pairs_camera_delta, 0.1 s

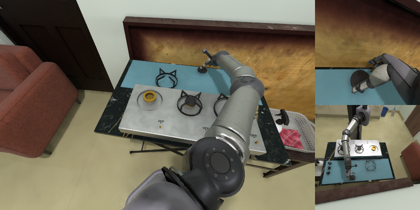R 312 -267 818, -38 20 90, 68 -60 42, 52, tips 12 -5 105, 12 84 106, 5 36 62, -9 34 55. Base. Head -40 55. Camera 1295, 0 -57 -82

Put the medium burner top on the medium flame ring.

position x=+1 y=+6 z=+8 rotation rx=+0.0 ry=+0.8 rz=+0.4 grip=-1 thumb thumb_x=+0 thumb_y=+0 thumb_z=+0 index index_x=+0 index_y=+0 index_z=+0 middle middle_x=+0 middle_y=+0 middle_z=+0 ring ring_x=+0 ring_y=+0 ring_z=+0 | base forward=+0 left=+0 turn_left=+0.0 | head pan=+0.1 tilt=+0.0
